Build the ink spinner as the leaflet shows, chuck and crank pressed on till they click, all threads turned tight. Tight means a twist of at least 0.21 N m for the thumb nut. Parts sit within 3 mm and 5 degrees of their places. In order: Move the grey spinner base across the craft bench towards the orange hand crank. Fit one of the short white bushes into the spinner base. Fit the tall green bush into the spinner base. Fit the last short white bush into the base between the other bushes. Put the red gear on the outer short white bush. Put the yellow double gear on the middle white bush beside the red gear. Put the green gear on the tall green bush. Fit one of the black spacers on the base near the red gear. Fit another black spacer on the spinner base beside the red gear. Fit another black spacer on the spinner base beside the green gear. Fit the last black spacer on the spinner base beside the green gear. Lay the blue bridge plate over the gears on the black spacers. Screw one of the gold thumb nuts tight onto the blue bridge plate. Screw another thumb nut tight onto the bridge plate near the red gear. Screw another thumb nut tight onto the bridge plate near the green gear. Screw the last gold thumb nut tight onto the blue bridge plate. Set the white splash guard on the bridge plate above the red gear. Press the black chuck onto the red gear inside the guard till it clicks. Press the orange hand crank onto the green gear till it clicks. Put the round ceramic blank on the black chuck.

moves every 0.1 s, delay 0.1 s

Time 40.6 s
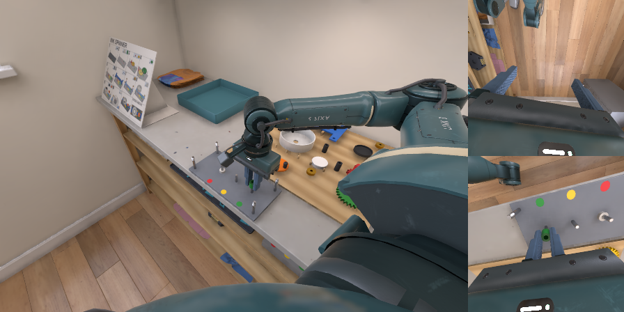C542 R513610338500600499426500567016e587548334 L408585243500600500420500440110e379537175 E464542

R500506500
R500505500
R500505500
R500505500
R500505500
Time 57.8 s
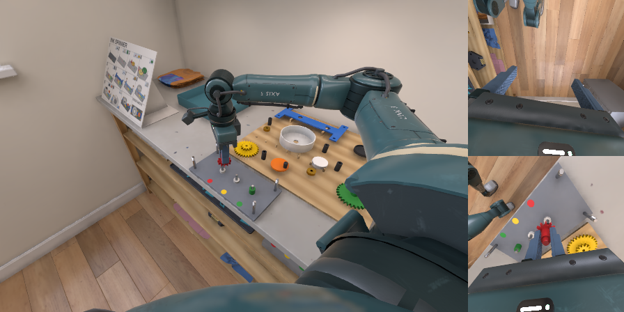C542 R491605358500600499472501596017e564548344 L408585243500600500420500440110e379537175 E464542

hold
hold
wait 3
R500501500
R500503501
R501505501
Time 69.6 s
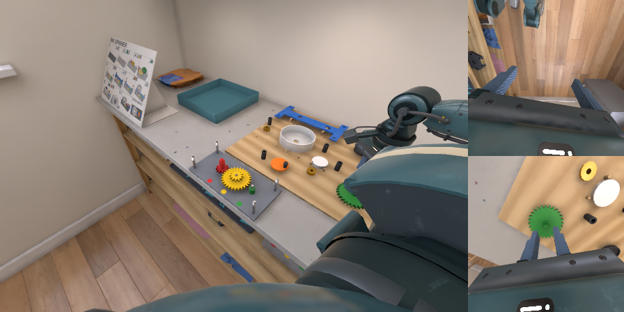C542 R583603336500600500486500599028e621541272 L408584243500600500420500440110e379537175 E464542

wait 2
R500509500
R500518500
R501523499
R500522499
R500518500e500503504
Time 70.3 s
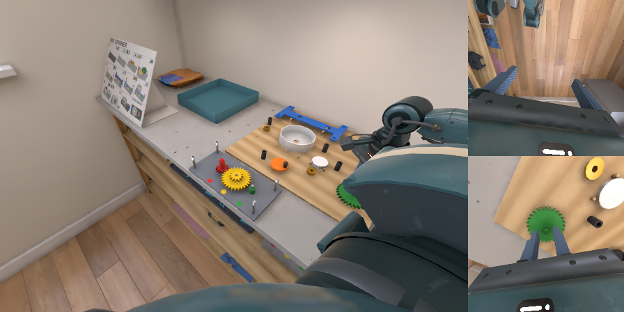C542 R583609336500600500486500599028e621541272 L408584243500600500420500440110e379537175 E464542

R500512500e500504502
R500506500
hold
hold
R500500500500500500472
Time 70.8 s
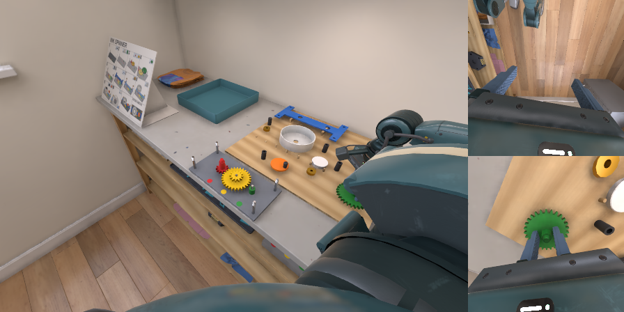C542 R583615335499600500486500599028e621542273 L408584243500600500420500440110e379537174 E464542

hold
hold
hold
hold
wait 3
R499487501
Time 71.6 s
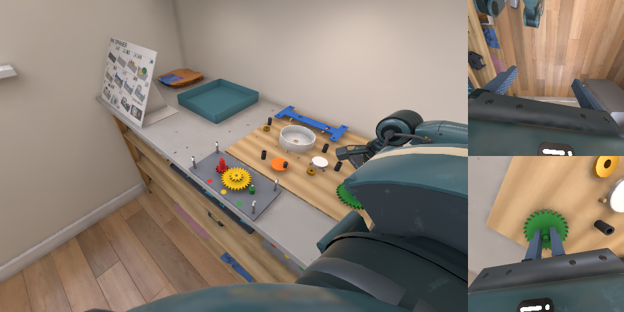C542 R583615335499600500486500599017e621542273 L408584243500600500420500440110e379537175 E464542

R496474501
R484464501
R470463501500499500500e499503516
R456472502
R447483503500498500500
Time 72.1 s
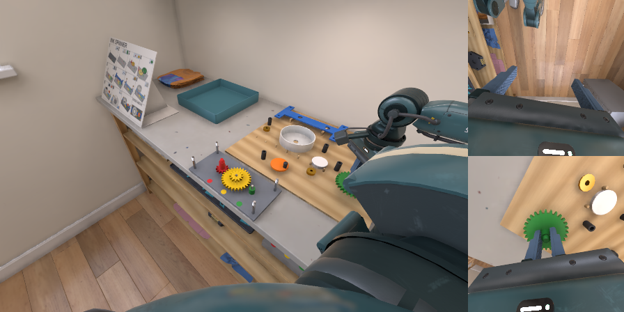C542 R577602336500600500485500599017e621542276 L408584243500600500420500440110e379537175 E464542

R442493502499498500500
R441498502500498500500
R441500502500498501500
R441500503500498501500
R441500503500498500500
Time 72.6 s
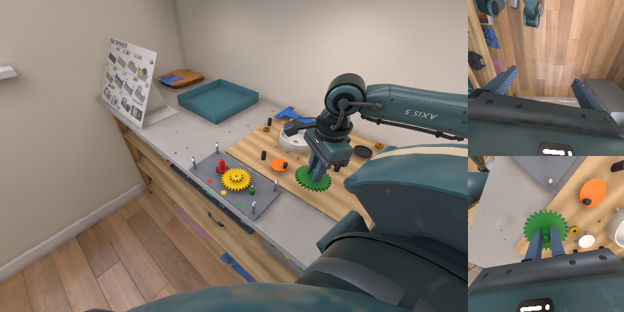C542 R547598337500600500482500598017e614543303 L408585243500600500420500440110e379537174 E464542

R442501503500498500500
R443504502500498501500
R448509502
R463517501500499500500
R480522501500499500500
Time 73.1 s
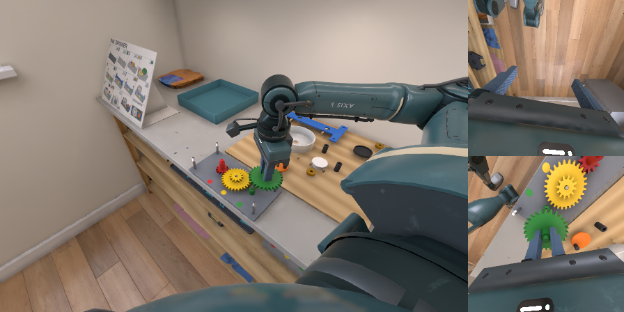C542 R518600338500600499479501598017e592546330 L408585243500600500420500440110e379537174 E464542

R493516501
R499507500
R500501500
hold
hold
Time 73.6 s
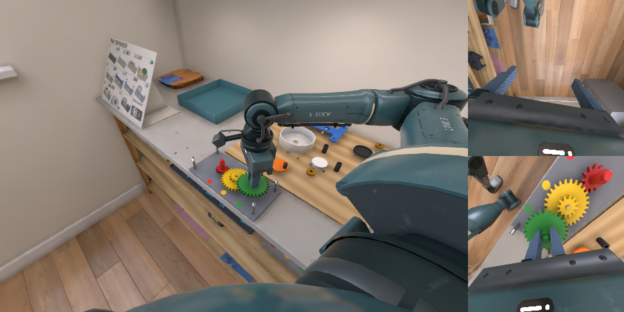C542 R513606338500600499478501598017e587548334 L408585243500600500420500440110e379537174 E464542

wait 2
R500501500
R500503501
R500505501
R500505500
R500505499
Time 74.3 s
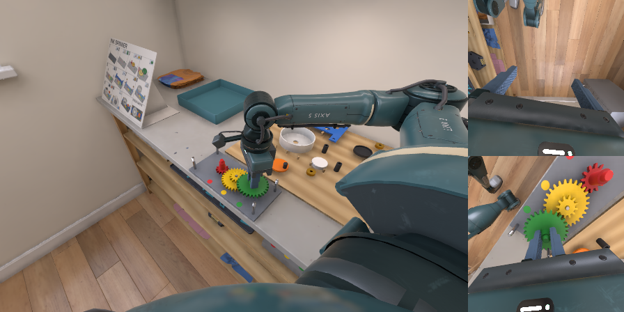C542 R513608338500600499478501598017e587549334 L408585243500600500420500440110e379537174 E464542

R500506499
R500506500
R500505501
R500504500
R500502500
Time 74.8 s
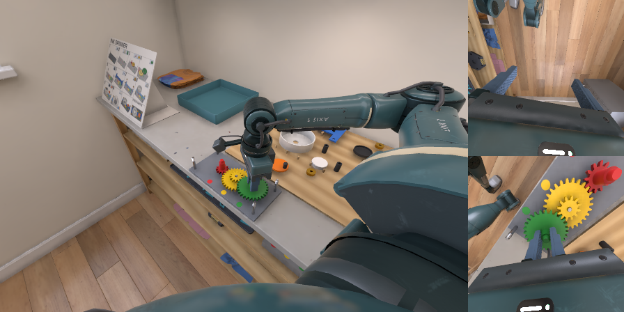C542 R513610338500600499478501598017e587549334 L408585243500600500420500440110e379537174 E464542

hold
hold
R500500500500500500510
R500500500500500500508
hold
hold
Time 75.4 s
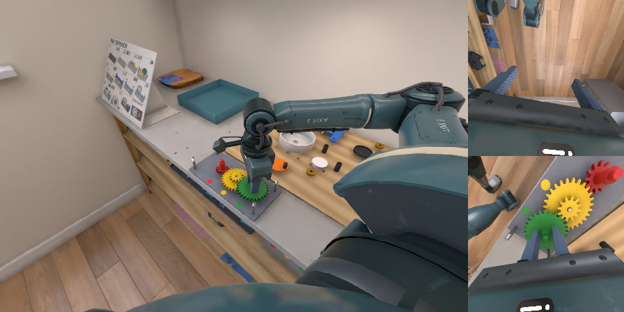C542 R513611338500600499478501598025e587550334 L408585243500600500420500440110e379537174 E464542

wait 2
R504488501
R511477502500499500500
R528477506501497500500
R545485509500496500500
R554492515500496500500
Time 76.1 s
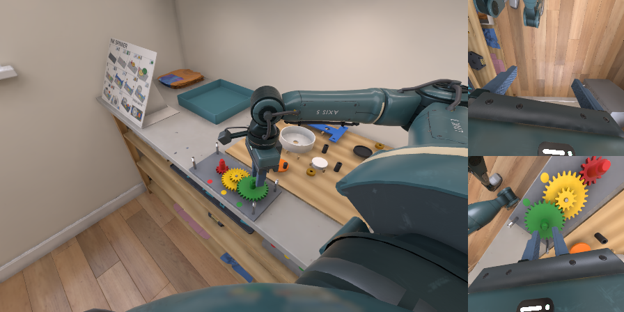C542 R521603340500600500475500597025e597546326 L408585243500600500420500440110e379537174 E464542

R555497521500495500500
R553500528500495500500e526496467
R551501533500496500500e518499475
R548500537500497500500e512501484
R546499539500497499500e506500491
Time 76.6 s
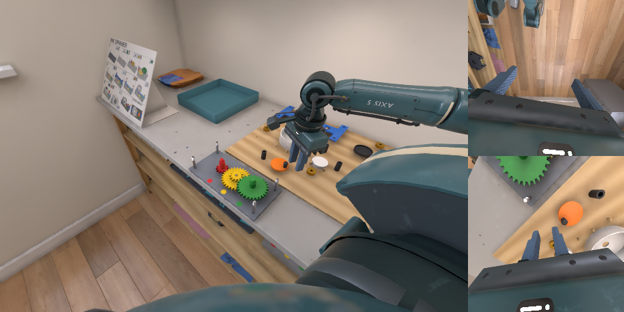C542 R548601354499600500468500595025e610543310 L408584243500600500420500440110e379537175 E464542

R544500540500497499500
R543501541500497499500
R542501541500497500500
R540501540501497500500
R533503534501498499500
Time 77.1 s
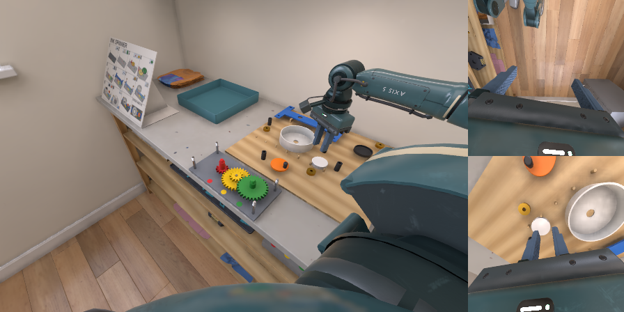C542 R568601373499600499464501593025e609543311 L408585243500600500420500440110e379537174 E464542

R524506525
R512505513500499499500
R504503505
hold
hold
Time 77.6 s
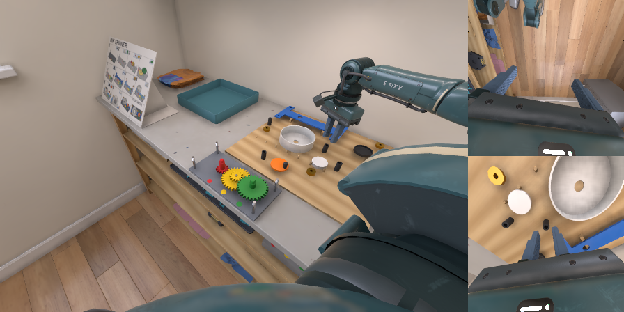C542 R579603384500600499462501592025e607544315 L408585243500600500420500440110e379537174 E464542

hold
hold
hold
R499513500
R499526499
R500528499
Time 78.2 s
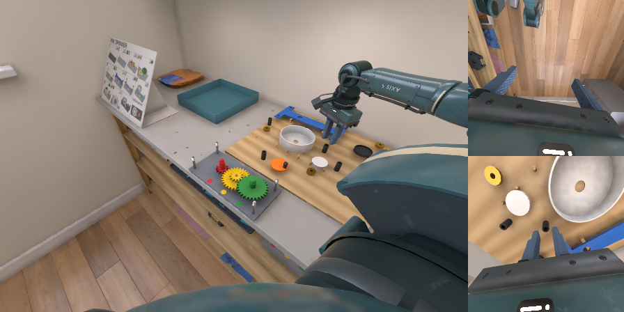C542 R579607384500600499462501592025e607544315 L408585243500600500420500440110e379537175 E464542

R500521500
R499511500
R500504500
hold
R500500500501500500475
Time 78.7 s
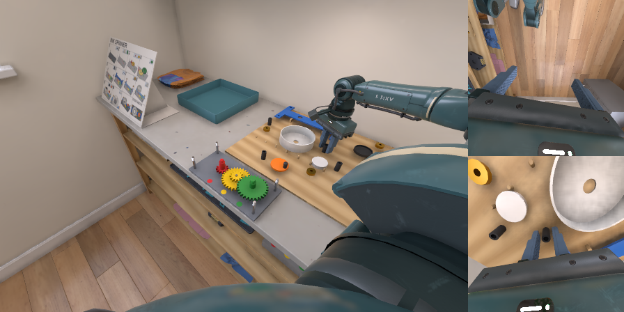C542 R579614384500600499462501592025e606544316 L408585243500600500420500440110e379537174 E464542

hold
R500500500500500500500
hold
hold
hold
R499487500
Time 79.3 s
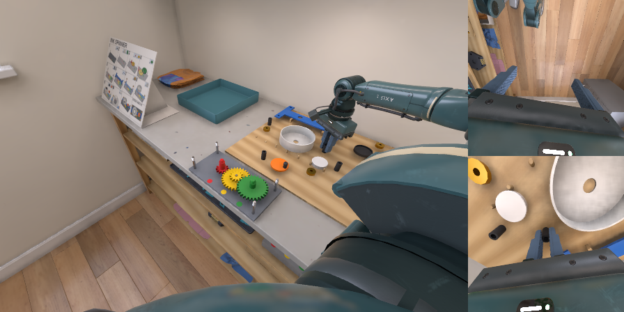C542 R579614384500600500462500592014e606544316 L408585243500600500420500440110e379537174 E464542

R495473499
R483463495
R470462491
R457471487
R448484484
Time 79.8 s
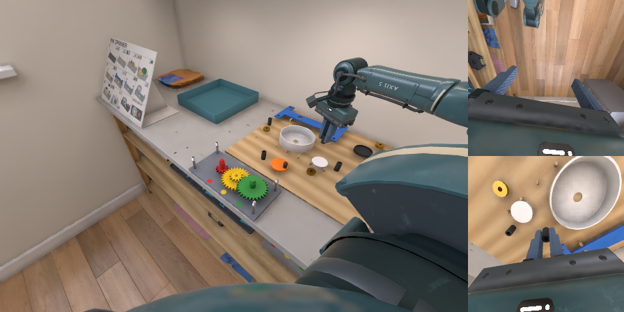C542 R570599381500600500462500592014e606544316 L408585243500600500420500440110e379537175 E464542

R443494482
R442498482
R442500482
R442500483e478501523 Le501500500
R442500483
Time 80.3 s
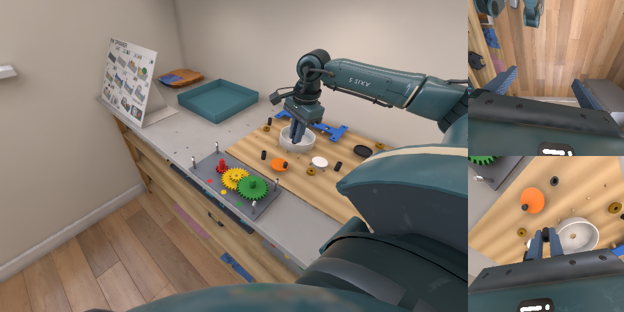C542 R544596372500600500462500592014e600545323 L408585243500600500420500440110e379537175 E464542

R442499483
R443501482
R447501484
R457500487500499501500
R469500490
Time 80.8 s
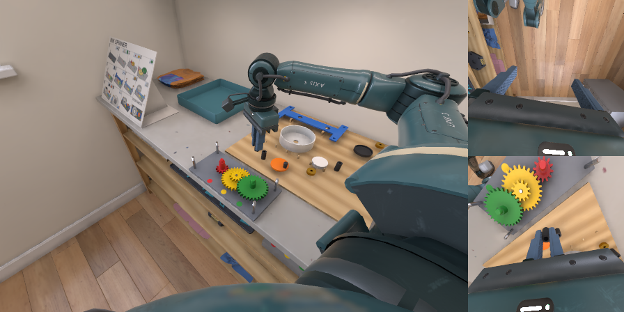C542 R514596363501600500462501592014e583546336 L408584243500600500420500440110e379537174 E464542

R484500495
hold
R500500500
hold
B501500500
B509502500
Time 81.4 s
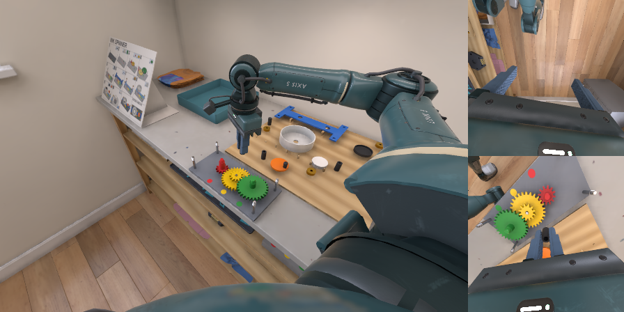C542 R506596360500600500461500592014e577546339 L408584243500600500420500440110e379537174 E464542

B524505499
B539508498
B549510497
B552510498
B548509498
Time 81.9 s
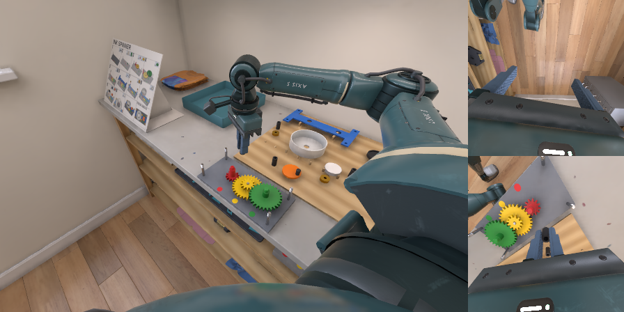C542 R507590359500600500462500592014e576540339 L408578242500600500420500441110e377531176 E464542

R500500500 B536507498
B519504499
hold
hold
hold
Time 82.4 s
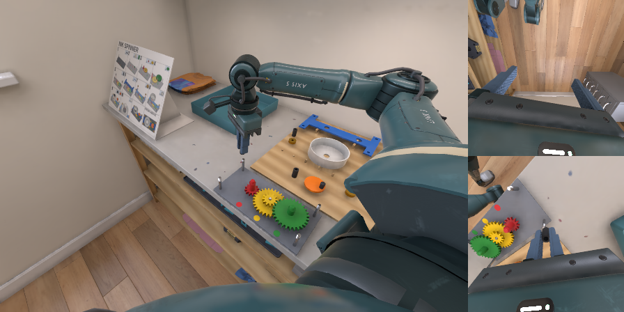C543 R509595357500600499463500593014e580545334 L409583241500600500419500442110e379535173 E464542

hold
hold
hold
R500506499
R501511499
R501509499
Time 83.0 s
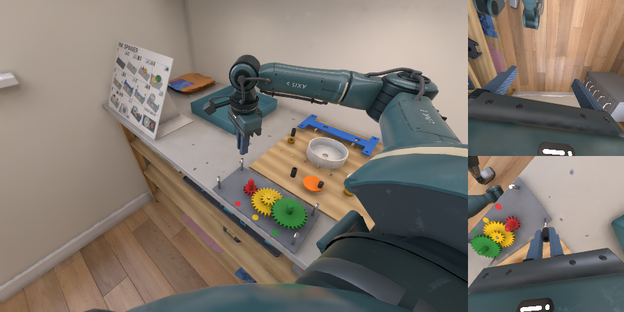C543 R508596357500600500463500593014e579545335 L408583242500600500419500442110e378536173 E464542

R500504500
hold
hold
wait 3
R500501500
R500503500
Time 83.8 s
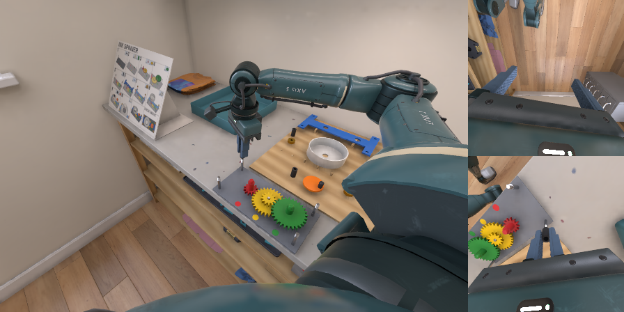C543 R508598357500600500463500593014e580546335 L408583242500600500419500441110e378536173 E464542

R500505500
R500505500
R500505500
R500506500
R500506500
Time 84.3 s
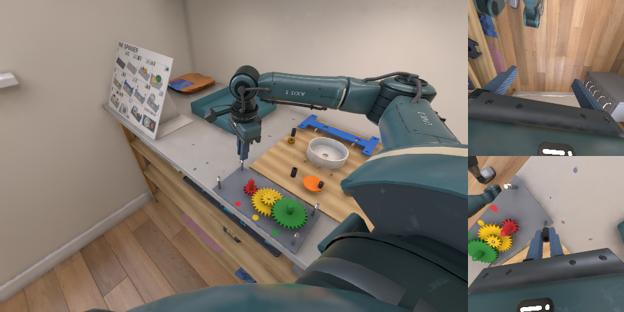C543 R508601357500600499463500593014e580547335 L408583242500600500419500441110e378536173 E464542

R500506500
R500506500
R500506500
R500505500
R500506500
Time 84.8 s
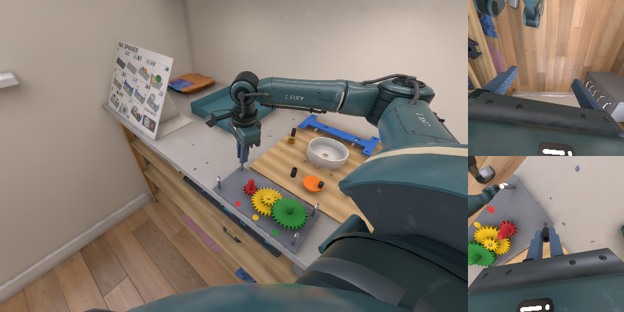C543 R508604357500600500463500593014e580547335 L408583242500600500419500442110e378536173 E464542

R500500500
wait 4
R500500500
hold
R500500499
hold
R500501499
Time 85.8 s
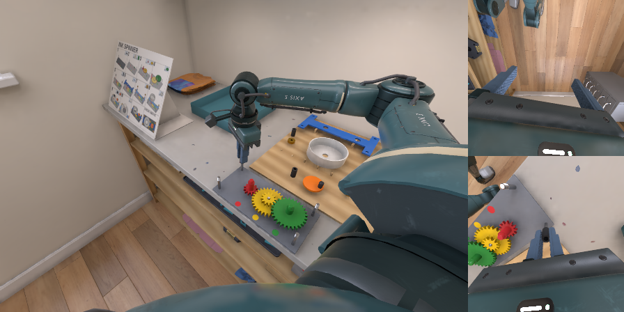C543 R508604357500600500463500593014e580547335 L408583242500600500419500441110e378536173 E464542

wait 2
R500501499
R500501500
hold
R500502500
R500504500
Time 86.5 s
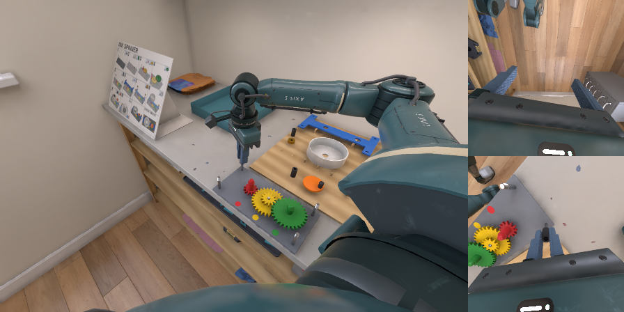C543 R508604357500600500463500593014e580548335 L408583242500600500419500442110e378536173 E464542

R500506500
R500506500
R500506500
R500506500
R500506500
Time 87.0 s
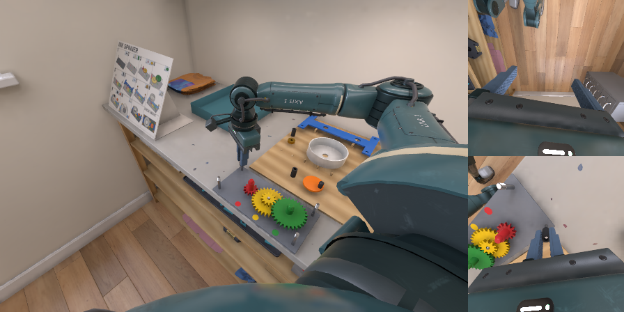C543 R508607357500600500463500593014e580548335 L408583242500600500419500441110e378536173 E464542

R500505500
R500505500
R500506500
R500506500
R500506500
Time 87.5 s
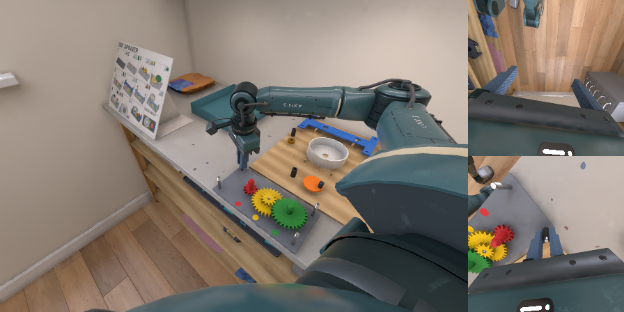C543 R508610357500600499463500593014e579549335 L408583242500600500419500441110e378536173 E464542

R500505500
R500505500
R500504500
hold
hold
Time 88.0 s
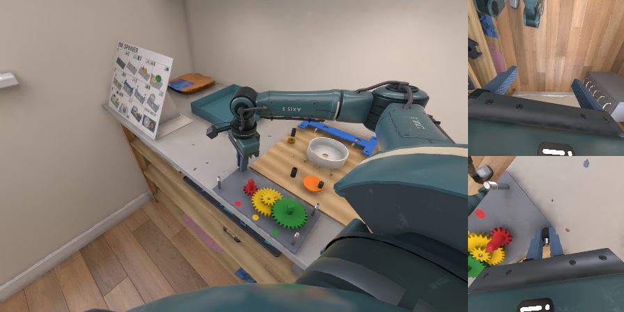C543 R508613357500600500463500593014e579550335 L408583242500600500419500441110e378536173 E464542

R500500500500500500510
R500500500500500500509
hold
hold
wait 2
R502486501
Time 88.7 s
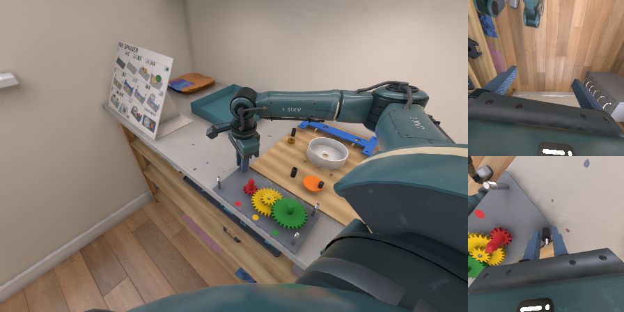C543 R508613357500600500463500593023e579550335 L408583242500600500419500441110e378536173 E464542

R507472503
R525471510500497500500
R544481516500495499503
R557491518500494500500
R560497517499494500500
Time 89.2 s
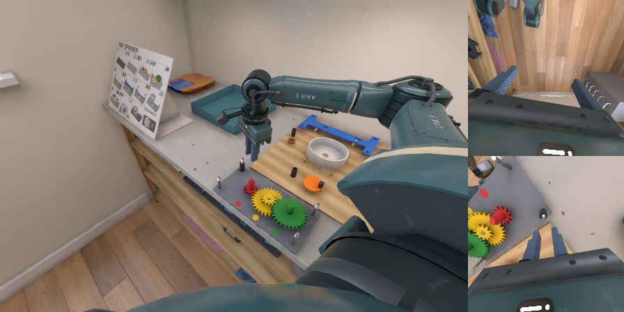C543 R518603360500600500459500591025e587547331 L408583242500600500419500442110e378536174 E464542

R557500525500494500500
R550500537500495500500
R542501547500496499500
R536501553500497499500
R531500556500497499500
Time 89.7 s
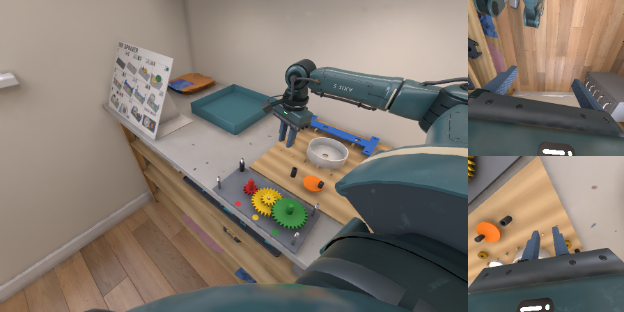C543 R546602376499600499451500587026e597545323 L408583242500600500419500441110e378536173 E464542

R527500556e473499522
R521500548501498500500e471498522
R515499538e474501517
R507500521501499499500e482501512
R501500508e492500505
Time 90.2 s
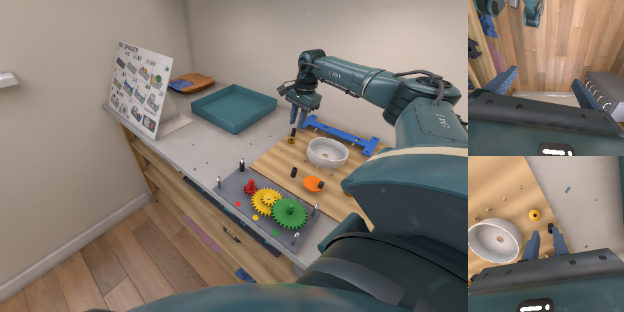C543 R560602403499600499448500585026e583546333 L408583242500600500419500441110e378535173 E464542

hold
hold
hold
hold
hold
R500505500500496500500
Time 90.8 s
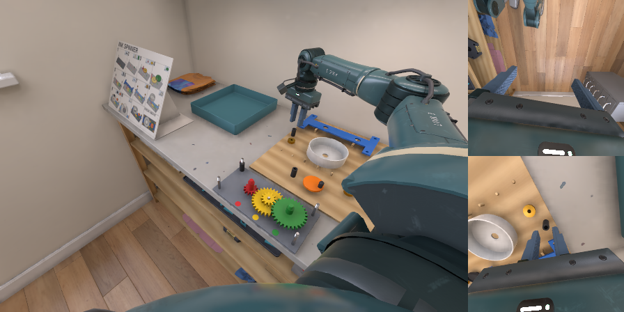C543 R560602404500600500447500585026e583546333 L408583242500600500419500441110e378535173 E464542

R500511500500491500500
R500517500500488500500
R500521500500488500500
R500521500500492500500
R500517500
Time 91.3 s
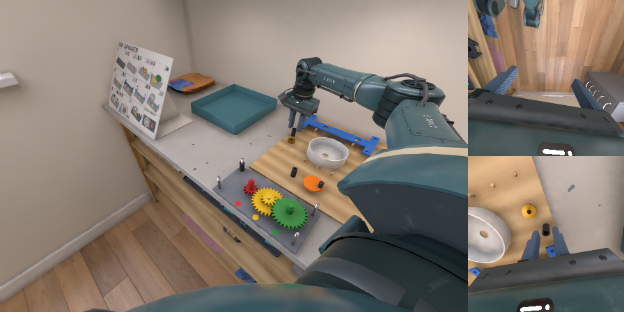C543 R560610404500600500434500575026e583548333 L408583242500600500419500442110e378535173 E464542

R500510500
hold
hold
R499499500500500500474
hold
